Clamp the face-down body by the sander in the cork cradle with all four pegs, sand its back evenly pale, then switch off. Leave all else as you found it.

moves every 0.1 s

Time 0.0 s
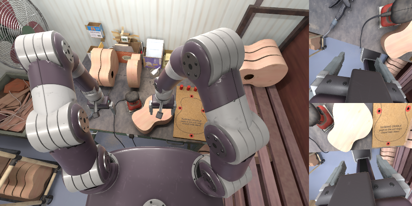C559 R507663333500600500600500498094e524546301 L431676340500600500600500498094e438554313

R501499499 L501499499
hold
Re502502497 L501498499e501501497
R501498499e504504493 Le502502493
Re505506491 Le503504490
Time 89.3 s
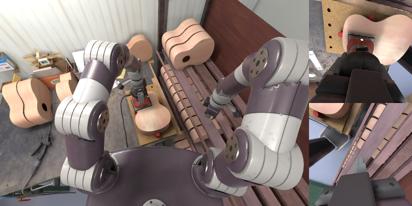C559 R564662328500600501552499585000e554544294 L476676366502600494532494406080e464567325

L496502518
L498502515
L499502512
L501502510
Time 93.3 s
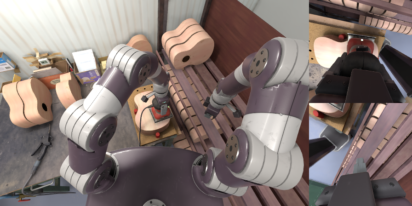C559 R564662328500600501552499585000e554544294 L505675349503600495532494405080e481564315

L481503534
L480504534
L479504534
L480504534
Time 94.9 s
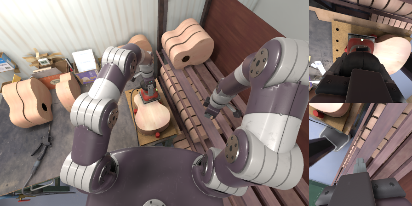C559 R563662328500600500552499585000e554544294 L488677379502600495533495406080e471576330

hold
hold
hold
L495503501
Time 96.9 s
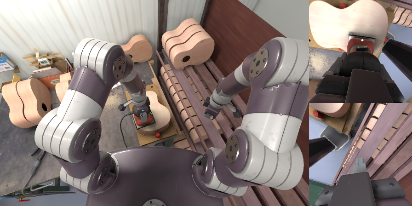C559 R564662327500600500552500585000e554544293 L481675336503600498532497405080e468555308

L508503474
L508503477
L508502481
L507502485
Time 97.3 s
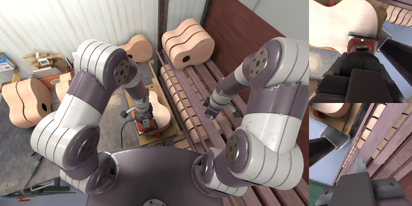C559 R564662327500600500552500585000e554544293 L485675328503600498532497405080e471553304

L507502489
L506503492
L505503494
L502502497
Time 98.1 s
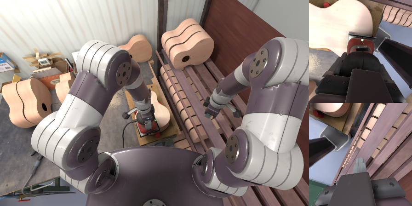C559 R563662328500600501552500585000e554544294 L486675327502600496532496405080e471553305

L485503516
L485503521
L486504524
L488504528
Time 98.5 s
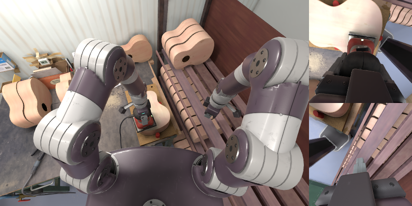C559 R564662328500600501552499585000e554544294 L481675335502600496532495405080e469555308

L490504532
L492504536
L494504538
L495504539
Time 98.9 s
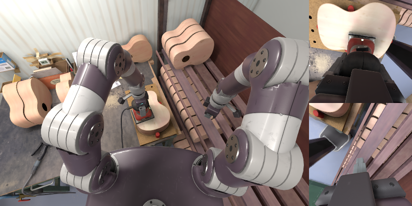C559 R564662328500600501552499585000e554544294 L479676348502600496533495406080e466559315

L495504539
L494504538
L493504536
L492504533
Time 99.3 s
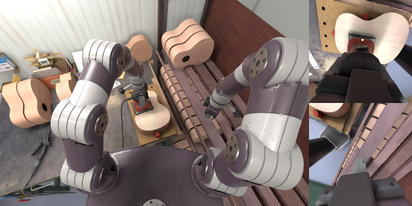C559 R563662328500600501552499585000e554544294 L477676362501600496533495406080e465565322

L491503528
L492503522
L494503518
L495503514
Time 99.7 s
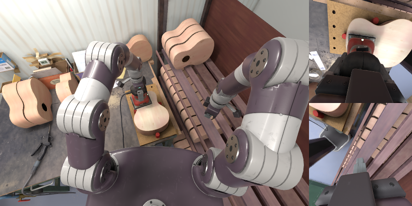C559 R564662328500600501552499585000e554544294 L475677371501600496533495406080e464569326

L497503512
L499503510
L500503509
L503503507
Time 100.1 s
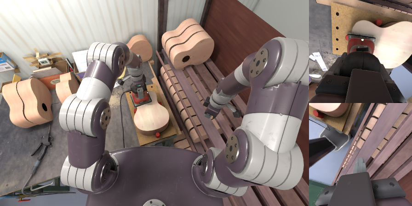C559 R564662328500600501552499585000e554544294 L475677375501600496533496406080e464571328

L506503504
L510502499
L513502495
L517502489
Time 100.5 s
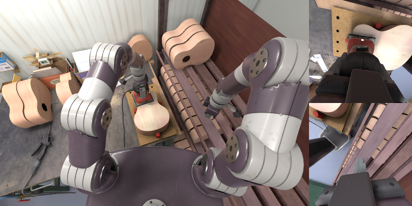C559 R564662327500600500552500585000e555544293 L478677374502600496532496405080e466571327

L521502483
L526502477
L528502472
L529502470
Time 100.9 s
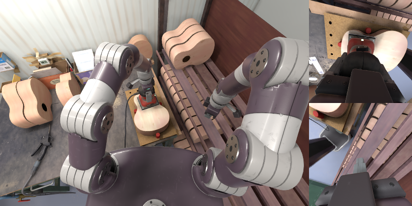C559 R564662327500600500552500585000e555544293 L486676368502600497532497405080e472568322

L529502469
L528502469
L528502469
L526502468
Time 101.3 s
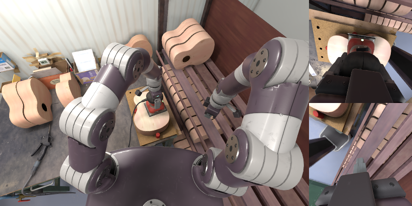C559 R564662327500600500552500585000e555544293 L500676356502600497532497405080e478565316

L524502469
L519502469
L514502470
L509502471
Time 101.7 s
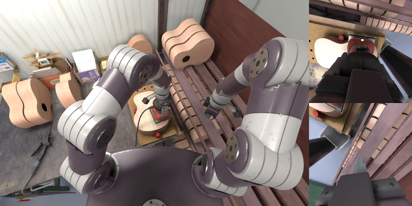C559 R564662327500600500552500585000e554544293 L508675345502600497532497405080e483562310

L505503473
L502503476
L499503479
L496503482
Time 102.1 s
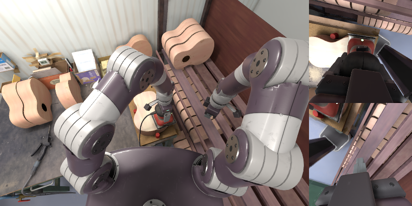C559 R563662327500600500552500585000e554544293 L510675337502600498532497405080e484560306

L494503484
L494503487
L493504489
hold
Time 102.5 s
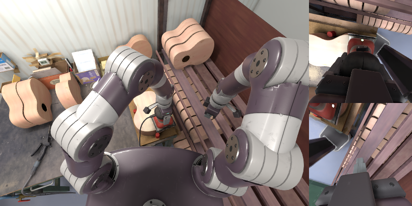C559 R563662327500600500552500585000e554544293 L509675333502600498532498405080e484558304

L494504493
hold
hold
hold
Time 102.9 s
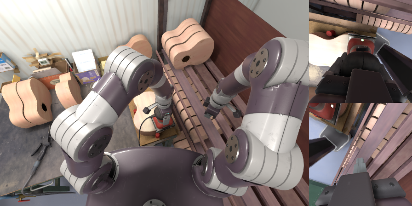C559 R563662327500600500552500585000e554544293 L509675333502600497532497405080e484558304

hold
L496504497
L496504500
L497503505
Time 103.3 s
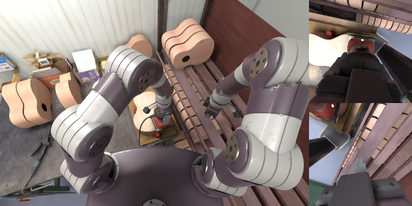C559 R563662327500600500552500585000e554544293 L509675334502600496532496405080e484559305

L498503511
L498504516
L497504520
L495504523
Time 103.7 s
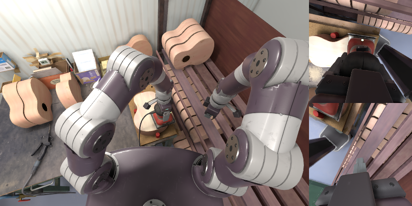C559 R564662328500600501552499585000e554544294 L509675340502600496532496405080e484561309

L492504527
L488504529
L485504531
L482504531
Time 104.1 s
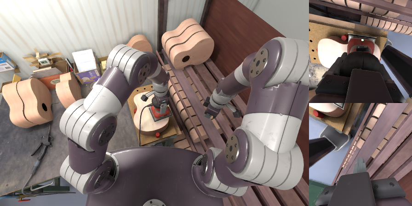C559 R564662328500600501552499585000e554544294 L505676351502600496532496405080e481564315

L479504531
L478504532
L479504532
L481504531
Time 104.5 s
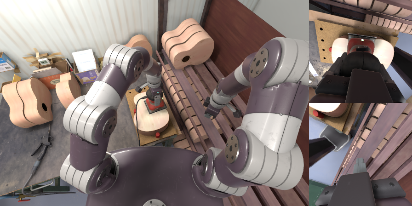C559 R564662328500600501552499585000e554544294 L497676364502600496533496406080e476568322

L484504529
L487504527
L490503523
L492503518
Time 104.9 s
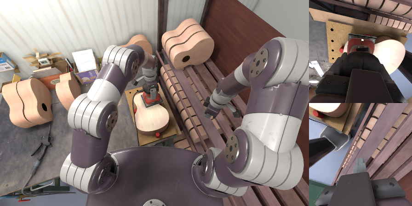C559 R564662328500600501552499585000e554544294 L492677373502600496533496406080e473573327

L493503514
L494503510
L494503507
L493503506
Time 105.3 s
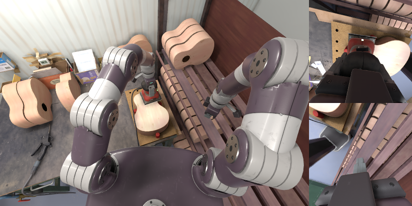C559 R564662328500600500552499585000e554544294 L490677379502600496533496406080e472576329

L492503504
L491503499
L491503494
L490503488
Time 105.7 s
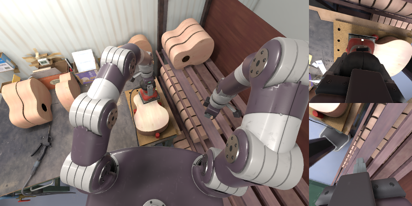C559 R563663327500600500552500585000e554544293 L487677379502600497533496406080e470575328

L489503481
L489503473
L490503467
L491504461
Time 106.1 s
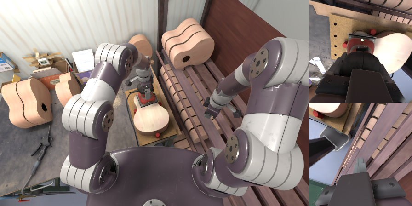C559 R564662327500600500552500585000e554544293 L484676371502600498532498405080e469569324

L492504457
L492504455
L492504454
L492504454
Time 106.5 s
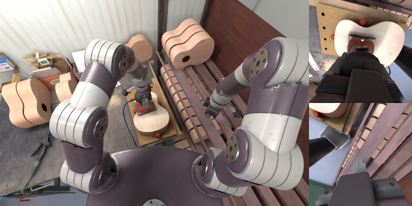C559 R564662327500600500552500585000e554544293 L482676358502600499532498405080e468562317

L493503456
L495504455
L497503459
L500503462
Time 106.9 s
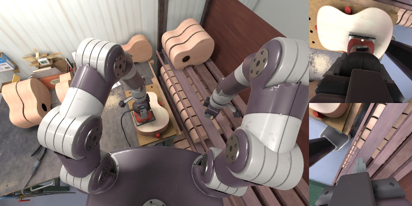C559 R564662327500600500552500585000e554544293 L481675341502600499532498405080e468556309

L504503465
L507503472
L508503473
L508503477
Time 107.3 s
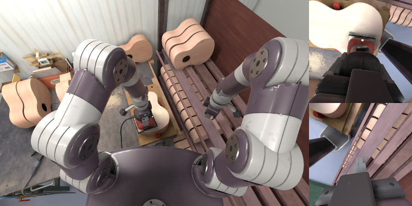C559 R564662327500600500552500585000e554544293 L483675332502600499532498405080e470554304

L508503480
L507503484
L506503487
L505503491
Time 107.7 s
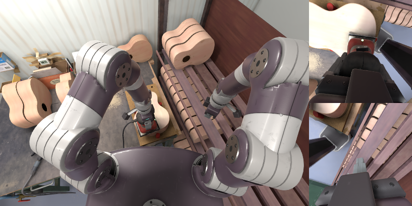C559 R564662327500600500552500585000e554544293 L487675327502600499532498405080e473553302

L503503493
L501503495
L498503498
L495503501
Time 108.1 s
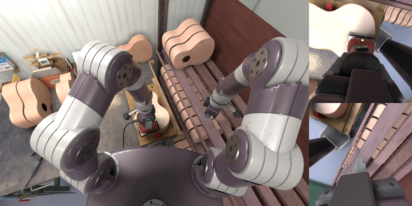C559 R564662327500600500552500585000e555544293 L487675327502600498532498405080e473553302

L491503505
L487503509
L486503514
L486503520
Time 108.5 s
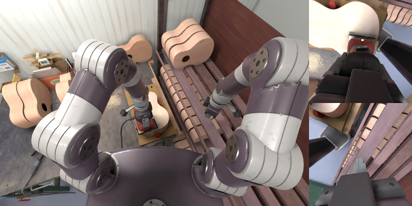C559 R563662328500600501552499585000e554544294 L483675331502600496532496405080e470554306

L487504526
L489504530
L492504532
L494504535
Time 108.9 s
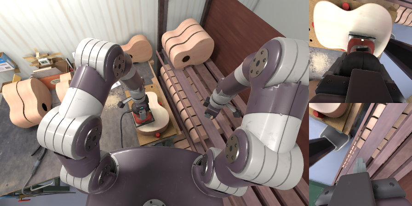C559 R564662328500600501552499585000e554544294 L479676343502600496532496405080e467557312

L496504537
L497504539
L497504538
L495504535
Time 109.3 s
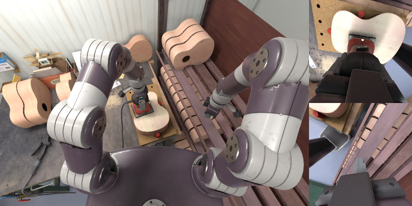C559 R564662328500600501552499585000e554544294 L478676356502600496533496406080e466563319

L494503532
L493503529
L493503525
L494503519
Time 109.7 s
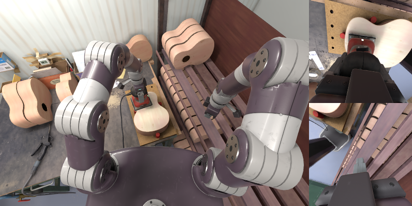C559 R564662328500600501552499585000e554544294 L475676369502600496532496405080e464568325

L496503515
L498503511
L499503509
L501503508
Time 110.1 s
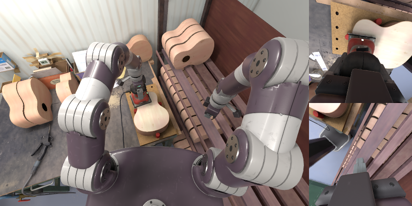C559 R564662328500600500552499585000e554544294 L474677374501600496533496406080e464570327

L502503507
hold
L501503503
hold
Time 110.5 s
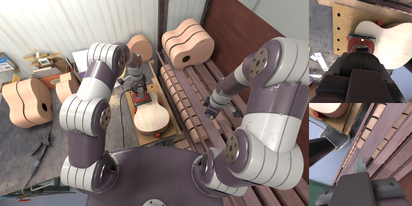C559 R564662328500600500552499585000e554544294 L475677375502600497532496405080e464571328

hold
hold
hold
hold
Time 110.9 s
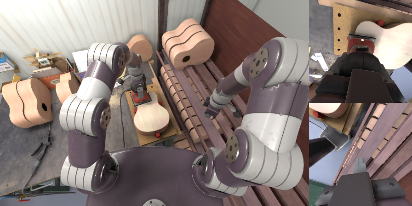C559 R564662327500600500552499585000e555544294 L475677376502600497532497405080e464571327

hold
hold
L504502498
L507503498
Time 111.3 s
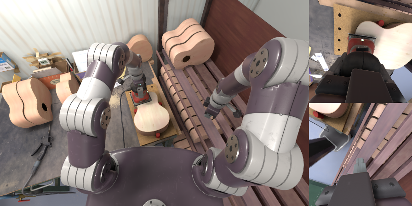C559 R564662327500600500552499585000e555544293 L475677376502600497532497405080e464571327

L512503496
L515503493
L519502488
L523502483
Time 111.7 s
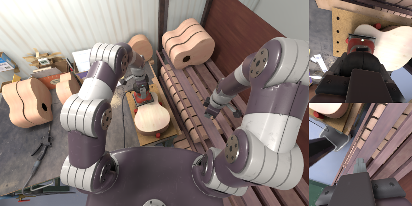C559 R564662327500600500552499585000e555544293 L480677374502600497532497405080e467570326

L527502477
L529502472
L530502469
L530502468
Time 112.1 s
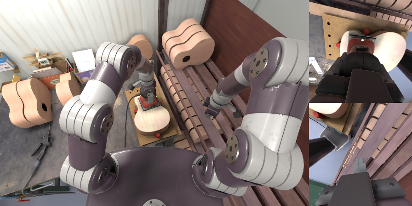C559 R564662327500600500552500585000e555544293 L490676365502600498532498405080e473567321

L529502468
L529502468
L528502467
L526502469
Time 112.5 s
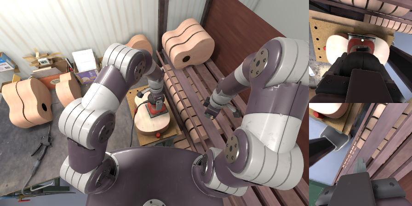C559 R564662327500600500552500585000e555544293 L502676353502600498532497405080e480564315

L522502469
L517502470
L511502470
L507502472
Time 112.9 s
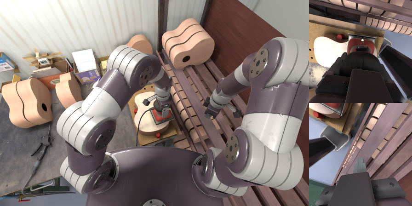C559 R564662327500600500552500585000e554544293 L508675343502600498533497406080e484561309

L504502475
L502502478
L499503481
L498503485
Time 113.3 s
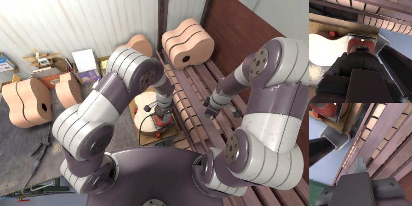C559 R564662327500600500552500585000e554544293 L509675335502600498532498405080e484559305

L497503488
L497503490
hold
L499503497
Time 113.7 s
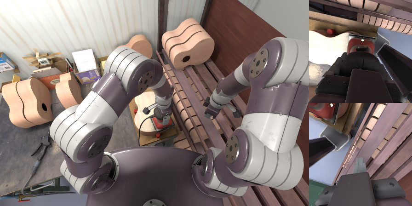C559 R564662327500600500552500585000e555544293 L508675333502600498533498406080e484558304

L501503502
L502503507
L502503513
L502503518
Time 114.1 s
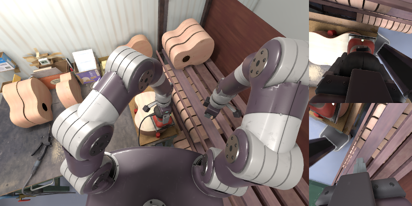C559 R564662328500600501552499585000e555544294 L509675337502600497531496405080e484560307

L499503523
L496503526
L493503528
L489503530
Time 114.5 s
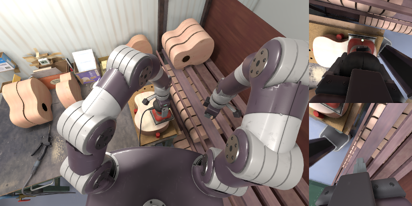C559 R564662328500600501552499585000e554544294 L507676346502600497532496405080e483563312

L485503531
L482504532
L481504532
L480504532
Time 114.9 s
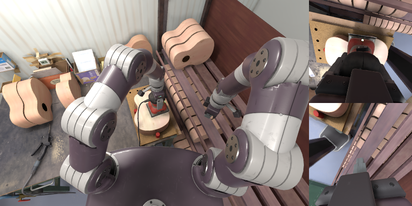C559 R564662328500600501552499585000e554544294 L500676359502600497532496405080e478566319

L481504532
L482504531
L485504529
L489504526
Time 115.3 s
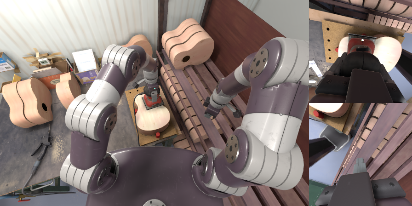C559 R564662328500600501552499585000e554544294 L493676371502600497532496405080e474571325

L492504522
L494504519
L495503514
L495503511
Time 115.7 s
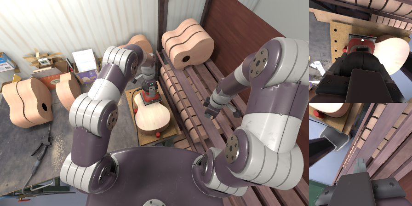C559 R564662328500600501552499585000e554544294 L491677377502600496532496405080e472575329

L495503508
L494503506
L493503503
L493503499
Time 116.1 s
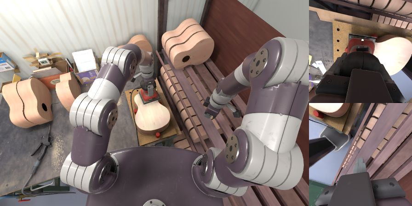C559 R564662328500600500552499585000e554544294 L488677379502600497532496405080e471576329

L492503494
L492503489
L492503482
L492503474
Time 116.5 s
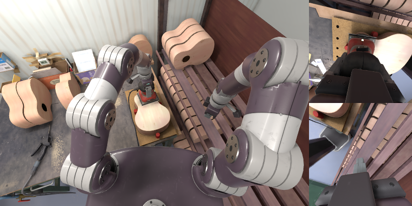C559 R564663327500600500552500585000e554544293 L485677376502600497533497406080e470573326

L491503466
L492503460
L492503457
L492503456
